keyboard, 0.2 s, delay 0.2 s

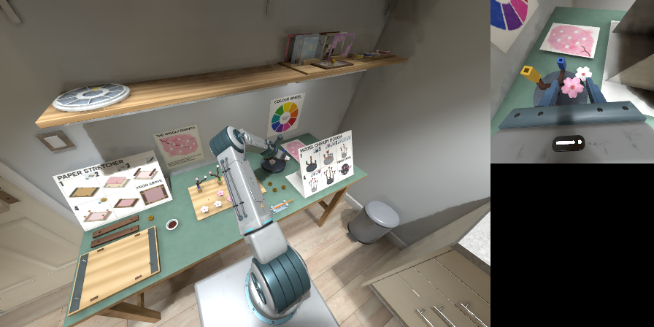R 222 670 794, 53 65 54, 71 2 -70, 53. Camera 811, 0 69 73, 100 0 0

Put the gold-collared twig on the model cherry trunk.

> a16 r15 s15 q5
